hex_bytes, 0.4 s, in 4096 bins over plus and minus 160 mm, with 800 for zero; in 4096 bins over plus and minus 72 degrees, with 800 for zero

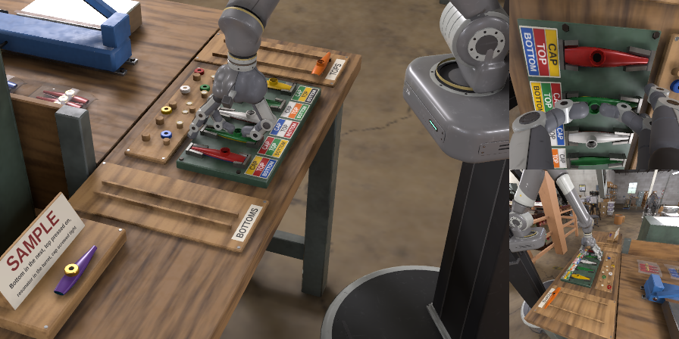R -29 962 1404, -5 100 1, -94 -5 34, 15, tips 0 -20 154, 30 95 176, 0 18 157, -30 97 176. Base. Camera 976, 0 60 80, 100 -1 0

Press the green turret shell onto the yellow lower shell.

7FD81070D800800800FFF800800800800800800800800800800800800800800800
